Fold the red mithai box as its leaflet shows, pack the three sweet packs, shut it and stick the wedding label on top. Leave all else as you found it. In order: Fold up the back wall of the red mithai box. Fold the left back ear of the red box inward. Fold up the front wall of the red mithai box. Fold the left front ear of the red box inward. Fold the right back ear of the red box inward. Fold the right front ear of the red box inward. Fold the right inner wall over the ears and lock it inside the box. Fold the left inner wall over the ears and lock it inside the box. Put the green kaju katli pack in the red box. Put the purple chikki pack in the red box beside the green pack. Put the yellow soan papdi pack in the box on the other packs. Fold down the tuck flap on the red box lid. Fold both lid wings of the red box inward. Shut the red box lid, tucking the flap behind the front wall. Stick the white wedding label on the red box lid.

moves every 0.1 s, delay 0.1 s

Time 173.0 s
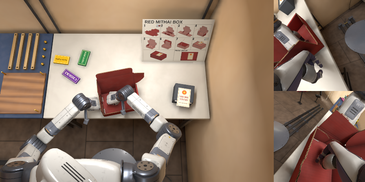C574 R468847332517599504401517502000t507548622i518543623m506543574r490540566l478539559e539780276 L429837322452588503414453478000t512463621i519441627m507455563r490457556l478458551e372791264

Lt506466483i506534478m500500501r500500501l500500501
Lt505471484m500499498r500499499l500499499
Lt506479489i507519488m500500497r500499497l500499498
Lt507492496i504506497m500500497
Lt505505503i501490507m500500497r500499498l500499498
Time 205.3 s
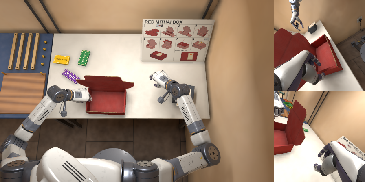C574 R524807354476596517443472577014t515526624i515567625m506543574r490540566l478539559e575761251 L425823331499600507401500484014t515473625i515433626m506456574r490460566l479461559e352782263

Re505504501 L500499500e500510502
Re505508501 Le498513504
Re505511501 Le497515505
Re505512501 Le497516506
Re505512501 Le498516507
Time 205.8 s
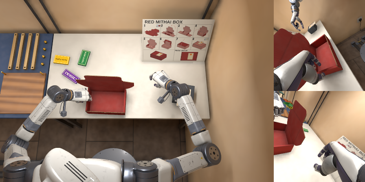C574 R524807354476596517443472577014t515526624i515567625m506543574r490540566l478539559e577764251 L425823331499600507401500484014t515473625i515433626m506456574r490460566l479461559e352787264

R500500500e504511501 Le498515506
Re503510501 L500500500e499513505
Re502507501 Le499509504
R500501500 L500501500
R500501500
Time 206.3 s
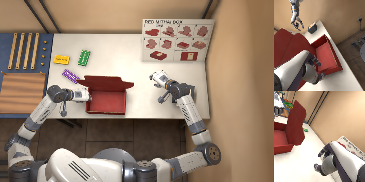C574 R524807354476596517443472577014t515526624i515567625m506543574r490540566l478539559e579769252 L425823331499600507401500484014t515473625i515433626m506456574r490460566l479461559e351793267

L500501500
hold
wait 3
R502500499 L502500500 B500501500
R503500499 L503500500 B500503500
R505500500 L505500500 B500505500
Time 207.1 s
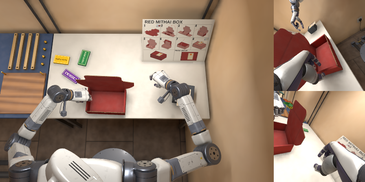C574 R524807354476596517443472577014t515526624i515567625m506543574r490540566l478539559e579769252 L425823331499600507401500484014t515473625i515433626m506456574r490460566l479461559e351794267

R506500500 L506500500 B500507500
R508500500 L508500500 B500508500
R510500500 L510500500 B500510500
R512500500 L512500500 B500511500
R513500500 L513500500 B500512500
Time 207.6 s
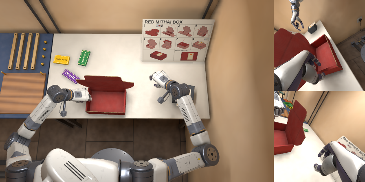C574 R524807354476596517443472577014t515526624i515567625m506543574r490540566l478539559e575768250 L425823331499600507401500484014t515473625i515433626m506456574r490460566l479461559e349795268

R514500500 L514500500 B500513500
R515500500 L515500500 B500514500
R517500500 L516500500 B500515500
R517500500 L517501499 B500516500
R518500500 L518500499 B500517500
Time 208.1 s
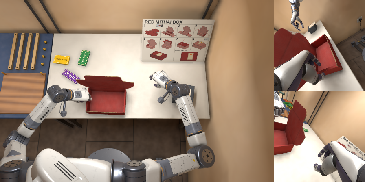C574 R524807354476596517443472577014t515526624i515567625m506543574r490540566l478539559e570767249 L425823331499600507401500484014t515473625i515433626m506456574r490460566l479461559e347796271

R519500500 L519500500 B500517500
R518500500 L519500500 B500517500
R519500500 L519500500 B500517500
R519500500 L518500500 B500517500
R519500500 L518500500 B500517500
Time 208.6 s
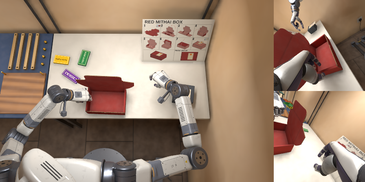C574 R524807354476596517443472577014t515526624i515567625m506543574r490540566l478539559e562766248 L425823331499600507401500484014t515473625i515433626m506456574r490460566l479461559e345797274

R517500500 L518500500 B500517500
R517500500 L518500500 B500517500
R516500500 L517500500 B500516500
R516500500 L516500500 B500515500
R516500500 L515500500 B500513500
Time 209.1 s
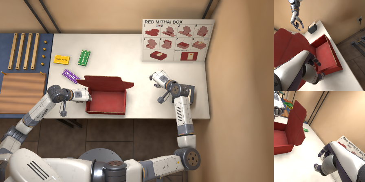C574 R524807354476596517443472577014t515526624i515567625m506543574r490540566l478539559e553765247 L425823331499600507401500484014t515473625i515433626m506456574r490460566l479461559e342798277

R514500500 L514500500 B500512500
R513500500 L513500500 B500511500
R511500500 L511500500 B500511500
R509500500 L509500500 B500509500
R508500500 L507500500 B500507500
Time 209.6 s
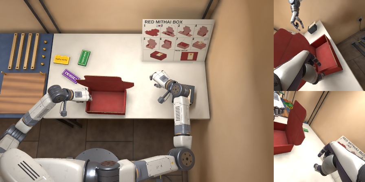C574 R524807354476596517443472577014t515526624i515567625m506543574r490540566l478539559e548765248 L426823331499600507401500484014t515473625i515433626m506456574r490460566l479461559e341799278

R506500500 L506500500 B500505500
R505501500 L506500500 B500504500
R503501500
R500500501 L500500500
R498500502 L498500500 B500500499
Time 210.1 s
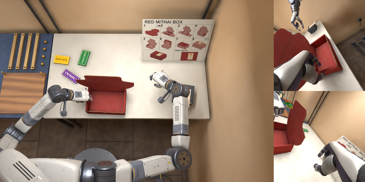C574 R524807354476596517443472577014t515526624i515567625m506543574r490540566l478539559e545765248 L426823331499600507401500484014t515473625i515433626m506456574r490460566l479461559e341799279

R496500503500499500500 L497500500 B500501497
R495500504 L496500500500499500500 B500501495
R493500505500498500500 L493500500500498500500 B500500493
R491500507 L492500500 B500500491
R489500508500498500500 L491500501500498500500 B500500489
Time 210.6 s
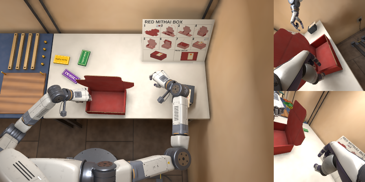C574 R524807354476596517443472577014t515526624i515567625m506543574r490540566l478539559e545766248 L425823331499600507401500484014t515473625i515433626m506456574r490460566l479461559e340799279

R487500510500497500500 L490500501500497500500 B500500488
R485500512500497500500 L487500502499496500500 B500500486
R484500513500497500500 L486500501499497500500 B500500484
R482500514500497500500 L485500501500497500500 B500500483
R481500515500496500500 L484500501500496500500 B500500482
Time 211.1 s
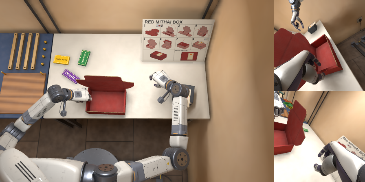C574 R524807354476596517443472577014t515526624i515567625m506543574r490540566l478539559e543769248 L425823331499600506401500484014t515473625i515433626m506456574r490460566l479461559e339799281

R479500516500495500500 L483500501500495500500 B500500481
R479500517500495500500 L482500502500495500500e488503491 B500500479
R477500518500495500500 L481501501500495500500 B500500478
R476500518500495500500e491502521 L481500502500495500500 B500500477
R475500519500495500500 L480500502500495500500 B500500476
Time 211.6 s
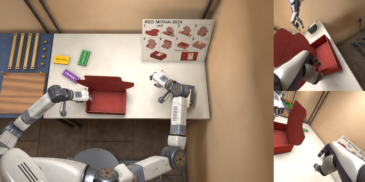C574 R524807354476596516443473577014t515526624i515567625m506543574r490540566l478539559e541772249 L425823331499600507401500484014t515473625i515433626m506456574r490460566l479461559e338800283

R475500519500495500500 L479500502500495500500 B500500476
R474501520500495500500 L478500501500495500500 B500500475
R473500520500495500500 L478500501500495500500 B500500475
R473500520500495500500 L478500501500495500500 B500500475
R473499521501495500500 L478500502500495500500 B500500474
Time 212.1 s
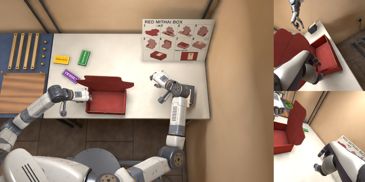C574 R524807353476596516443473577014t515526624i515567625m506543574r490540566l478539559e539773249 L425823331499600507401500484014t515473625i515433626m506456574r490460566l479461559e336799286

R473500521501494500500 L478500502500494500500 B500500474
R474500520500494500500 L478500502500494500500 B500500475
R474500520500495500500 L478500502500495500500 B500500475
R474500520500495499500 L478500502500495500500 B500500475
R474500520500495499500 L479500501500495500500 B500500476
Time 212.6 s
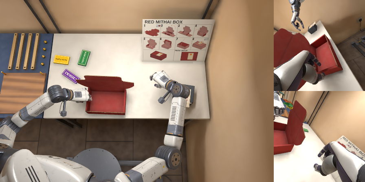C574 R524807353476596517443472577014t515526624i515567625m506543574r490540566l478539559e536773249 L426823331499600507401500484014t515473625i515433626m506456574r490460566l479461559e333797289

R475499519500495500500 L480500501500495500500 B500500477
R476501518500495500500 L481500501500495500500 B500500478
R478500517500496500500 L482500502500495500500 B500500479
R479500516500496500500 L483501502500496500500 B500500480
R481500515500496500500 L484500501500496500500 B500500481
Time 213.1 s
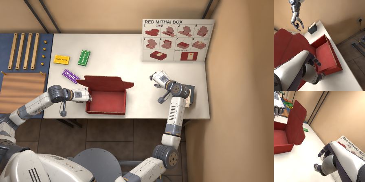C574 R524807353477596517443472577014t515526624i515567625m506543574r490540566l478539559e532772250 L426823331499600507401500484014t515473625i515433626m506456574r490460566l479461559e330795292

R482500514500496500500 L485500501500496500500 B500500483
R484500513500497500500 L486500501500496500500 B500500484
R485500512500497500500 L487500501e491498493 B500500486
R486500510500497500500 L488500501500498501500 B500500487
R489500509 L490500501500498501500 B500500489
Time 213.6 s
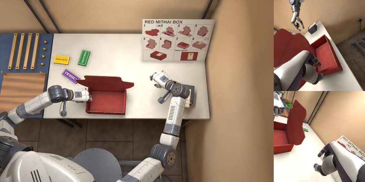C574 R524807353476596517443472577014t515526624i515567625m506543574r490540566l478539559e529771251 L425823331499600507401501485014t515473625i515433626m506456574r490460566l479461559e329793294

R490500508500498500500 L492500501500498500500 B500500490
R492500506 L494500500500498500500 B500500493
R494500505500498500500 L495500500 B500500494
R496500503 L497500501500499500500
R498500502 B500500498
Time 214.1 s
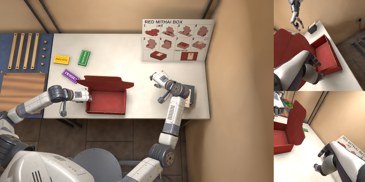C574 R524807353476596517443472577014t515526624i515567625m506543574r490540566l478539559e528770251 L425823331499600507401500484014t515473625i515433626m506456574r490460566l479461559e329792295

hold
hold
L488500505502501500500t500502500i500499500
L475501511504503500500t500513500i500487500
L460501517505505500500t500525500i500475500
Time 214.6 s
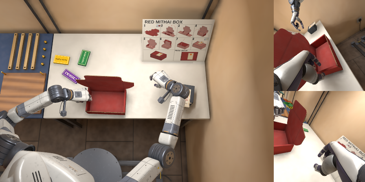C574 R524807354476596517443472577014t515526624i515567625m506543574r490540566l478539559e528770252 L425823332499600508401500485014t515474625i515433626m506456574r490460566l479461559e328791295

L452502521506506500500t500523500i500477500
L446502523507506500500i500486499e457459490
L445502524508507499500e460457489
L445501524508507499500e465456489
L448502526508507500500
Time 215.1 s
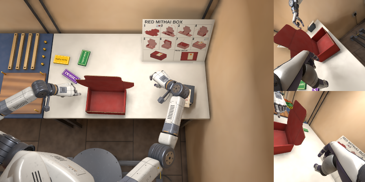C574 R524807354476596517443472577014t515526624i515567625m506543574r490540566l478539559e528770252 L399824343501598520400502496053t515500625i515407625m506456574r490460566l479461559e305770290

L462503531508506500500
L479505538507506500500
L499505547507505500500
L513507552507505500500
L523509554507506500500
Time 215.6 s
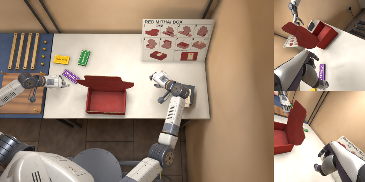C574 R524807353477596517443472577014t515526624i515567625m506543574r490540566l478539559e528770252 L388826362504595531400503506053t515500625i515406625m506456574r490460566l479461559e307770295

L527510552507506500500
L529510551508506500500
L529511550508506500500
L528511550508506500500
L528511549508506500500
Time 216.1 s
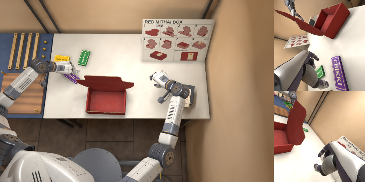C574 R524807354477596517443473577014t515526624i515567625m506543574r490540566l478539559e528770252 L399830385508591541401502515053t515500625i515406625m506456574r490460566l479461559e325780306

L524509543507505500500
L518507532505504500500
L510504518
L504502507502501500500
hold
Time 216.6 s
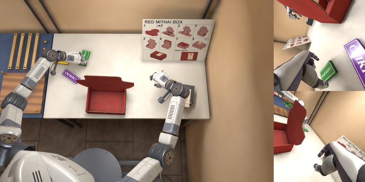C574 R524807354476596517443473577014t515526624i515567625m506543574r490540566l478539559e528770252 L410834403512587548403501523053t515500625i515406625m506456574r490460566l479461559e344783317

L499500499
hold
L500504502
L502510507
L503517512500501500500t500496500i500504500
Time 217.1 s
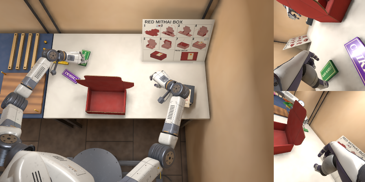C574 R524807354476596517443472577014t515526624i515567625m506543574r490540566l478539559e528770252 L410834403512587549403500523053t515500625i515406625m506456574r490460566l479461559e345784317

L504522516
L504524515t500499500i500501500
L504521512t500496500i500506500r500500499l500499500
L503516509t500501500i500501500r500499500
L502511507t500495500i500506500m500500499r500500499
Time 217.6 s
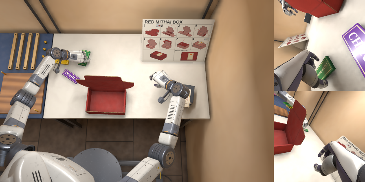C574 R524807354476596517443473577014t515526624i515567625m506543574r490540566l478539559e528770252 L412844410512587548403500524048t515497625i515410625m506456574r490460566l479461559e356783321

L501508505t500500499i500498500m500500501r500500501l500500501
hold
Lt500502500m500500501
hold
Lt500488500i500512500
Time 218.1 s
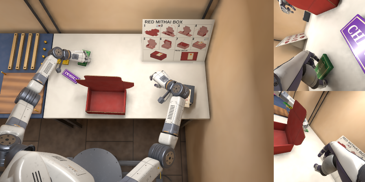C574 R524807354476596517443472577014t515526624i515567625m506543574r490540566l478539559e528770252 L412847412512587549403500524046t515495624i515411625m506456575r490460566l479461560e361782323

Lt500494500i500506500m500500499r500500499l500500499
Lt501489500i501510500m500500497r500500497l500500497
Lt501485499i501514499l501500497
Lm500500497r500500497
Lt501485498i501514498m500500497r500500497l501499497
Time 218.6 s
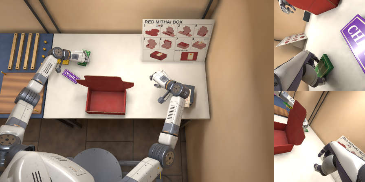C574 R524807353476596517443472577014t515526624i515567625m506543574r490540566l478539559e528770252 L412847412512587549403500524033t514486625i515420625m506456572r490460563l479461557e361782323

Lt502485498i502515498m500500497r500500497
Lt502485498m500500497r500500497
Lm500500497r500500497l500500498
hold
Li501515498m500500497r500499497l500500498
hold
Lm500500497l500499498
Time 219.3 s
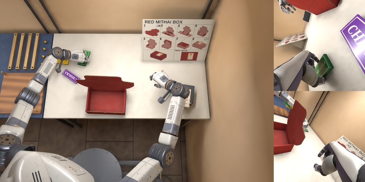C574 R524807353476596517443472577014t515526624i515567625m506543574r490540566l478539559e528770252 L412847412512587549403500524032t514486624i515420625m506456566r490459558l479460553e361782323

L500499500
L500492500m500499498r499499499
L499482499
L496473494
L491470485r500498499l500499500
L485474470500499500500
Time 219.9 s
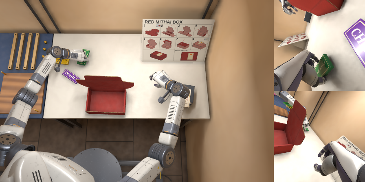C574 R524807354476596517443472577014t515526624i515567625m506543574r490540566l478539559e528770252 L412840410512587549403500524033t515486624i515420625m506455563r490458556l478459551e353783321

L479481458500498500500
L475486450500497500500
L475487449
L475486449500498499500
L476487450499498499500e448480468
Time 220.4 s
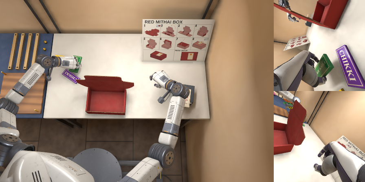C574 R524807354476596517443472577014t515526624i515567625m506543574r490540566l478539559e528770252 L402832392510586549402499521033t515486624i515420625m506455563r490457556l478458551e331784308

L476487449499497500500
L476488449500497500500
L477490448500498500500
L479492447500498500500t500485498
L487494448499498500500e471471470
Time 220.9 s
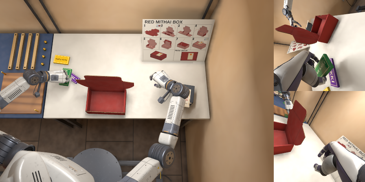C574 R524807354476596517443472577014t515526624i515567625m506543574r490540566l478539559e528770252 L389826365508586550401500516033t515486624i515420625m506455563r490457556l478458551e303767290

L496495451499498500500
L516497459499497500500
L534499467e511530487
L547499472500497500500e524548491
L551499474500497500500e533553492
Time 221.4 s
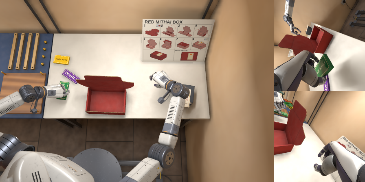C574 R524807353476596517443472577014t515526624i515567625m506543574r490540566l478539559e528770252 L392824346506587550401500512032t515485624i515420625m506455563r490457556l478458551e300767281

L553498475500497500500e539553494
L553498476500498500500e545551496
L555499482500498500500
L556500490
L558500497500499500500
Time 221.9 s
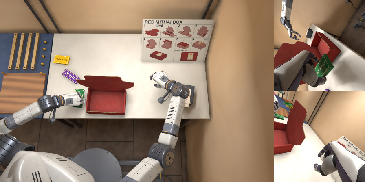C574 R524807353477596517443472577014t515526624i515567625m506543574r490540566l478539559e528770252 L420824334504587550400500508032t515485624i515420625m506455563r490457556l478458551e325796280

L557501500500499500500
L557501501
L558502500500498499500e561521506
L557503500e560517504
L554506500e555512503
